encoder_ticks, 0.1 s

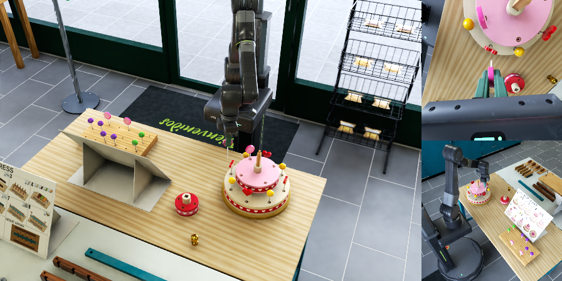R joints -27 29 95 -2 56 84, 482 140 247, 1 -2 -100, 83 56 0, 8. Torso joints 531. Base. Camera 1646 633 1346, -68 -33 -65, -43 90 -1
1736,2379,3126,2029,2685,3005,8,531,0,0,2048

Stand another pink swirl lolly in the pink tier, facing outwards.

1678,2403,3059,2032,2727,3025,0,531,0,0,2048
